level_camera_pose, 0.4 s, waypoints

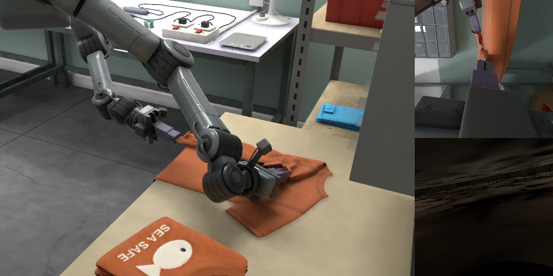R 198 587 916, 69 31 65, -68 0 73, 3. L -66 600 1117, 78 5 -63, 5 99 15, 2. Base. Camera 1366, 2 47 88, 100 -4 0
R550647479569531565432500573003 L483650529578505437505599515002 B500500500

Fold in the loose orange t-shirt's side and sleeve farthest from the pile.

R549647479570531564432500574018 L484652529578505437505599514001
